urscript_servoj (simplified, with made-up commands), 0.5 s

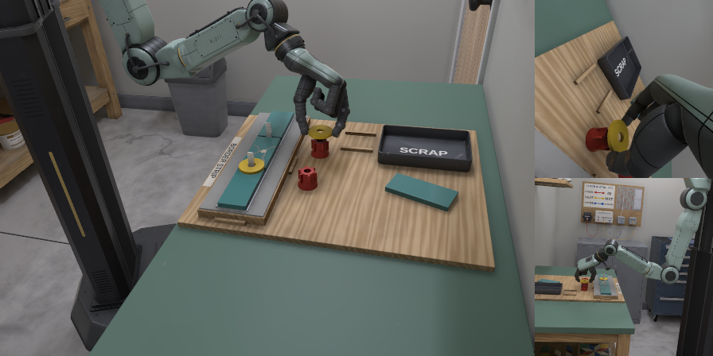R joints 28 6 111 -20 -75 -16, 515 -319 74, -17 -44 -88, 92 -40 2, 29, tips 19 23 148, 20 88 150, 8 54 76, -13 52 67. Torso joints 688. Camera 328 -1161 555, 6 82 -57, 99 -13 -7
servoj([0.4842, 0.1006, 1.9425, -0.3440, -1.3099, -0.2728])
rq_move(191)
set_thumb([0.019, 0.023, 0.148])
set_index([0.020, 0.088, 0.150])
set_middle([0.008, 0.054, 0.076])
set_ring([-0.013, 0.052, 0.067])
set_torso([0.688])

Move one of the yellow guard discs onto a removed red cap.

servoj([0.4933, 0.0873, 1.9135, -0.3318, -1.2740, -0.2643])
rq_move(225)
set_thumb([0.020, 0.033, 0.148])
set_index([0.021, 0.080, 0.149])
set_middle([0.008, 0.053, 0.076])
set_ring([-0.013, 0.052, 0.068])
